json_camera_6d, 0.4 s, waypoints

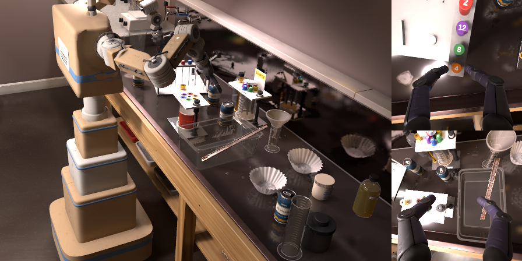R 77 -199 1843, 35 53 77, 46 62 -63, 84, tips 0 -51 146, 0 50 146. L -181 -383 2328, 13 81 57, 38 49 -79, 33, tips 0 25 146, 0 -24 147. Base. Camera 1059, 7 -86 -50
{"right": {"position": [0.077, -0.199, 1.843], "rotation": [0.816, -0.577, 0.031, 0.463, 0.620, -0.633], "gripper": 0.084, "thumb": [0.000, -0.051, 0.146], "index": [0.000, 0.050, 0.146]}, "left": {"position": [-0.181, -0.383, 2.328], "rotation": [0.916, -0.315, 0.250, 0.382, 0.487, -0.785], "gripper": 0.033, "thumb": [0.000, 0.025, 0.146], "index": [0.000, -0.024, 0.147]}, "base": [0.000, 0.000, 0.000]}

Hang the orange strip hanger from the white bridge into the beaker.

{"right": {"position": [0.077, -0.199, 1.843], "rotation": [0.814, -0.579, 0.032, 0.464, 0.617, -0.636], "gripper": 0.084, "thumb": [0.000, -0.051, 0.146], "index": [0.000, 0.050, 0.146]}, "left": {"position": [-0.182, -0.376, 2.332], "rotation": [0.911, -0.317, 0.263, 0.394, 0.482, -0.783], "gripper": 0.033, "thumb": [0.000, 0.026, 0.146], "index": [0.000, -0.025, 0.147]}, "base": [0.000, 0.000, 0.000]}
